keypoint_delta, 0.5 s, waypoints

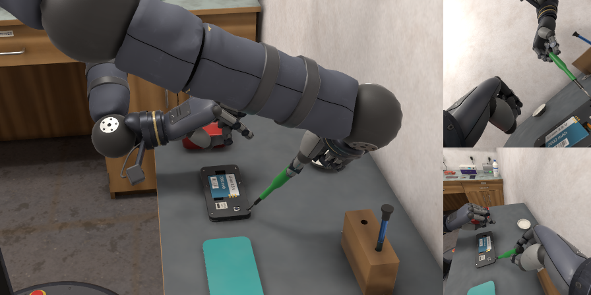R 105 491 686, -47 86 21, 47 5 88, 1, tips 15 37 124, 15 61 125, 7 45 63, -10 43 56, -22 42 51. L 38 528 832, 85 49 20, -51 86 5, 0, tips 21 -44 81, 17 -48 124, 6 -44 74, -10 -40 66, -23 -38 60. Base. Camera 1489, 0 56 83, 100 1 0

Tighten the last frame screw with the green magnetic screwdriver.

R497499501501499503497499495t501517493i503481493m500500500r500499500l501499501 L500500500t500500500i500500501m500500501r500500500l500500500 B500500500
